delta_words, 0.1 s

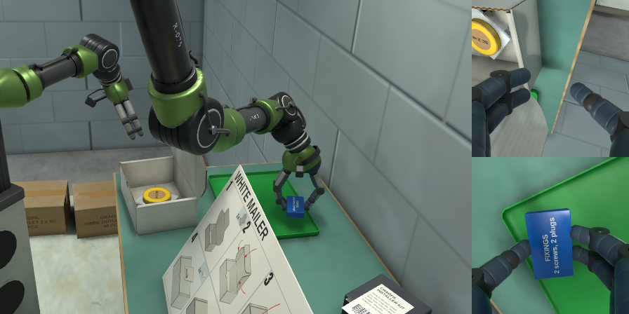R 188 700 1086, -1 99 -12, -100 0 8, 36, tips 0 -26 144, 12 27 146, -12 27 146. L -233 625 1290, 40 91 -12, -25 24 94, 40, tips 0 29 145, 12 -28 146, -12 -28 147. Base. Camera 1585, 3 47 88, 100 -6 0

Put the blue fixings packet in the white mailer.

R left 1 up 5 away 1 tipaway 0 close 15t500514496i500488497m500488497 L right 0 close 1t500500500i500500500m500500500 B500500500
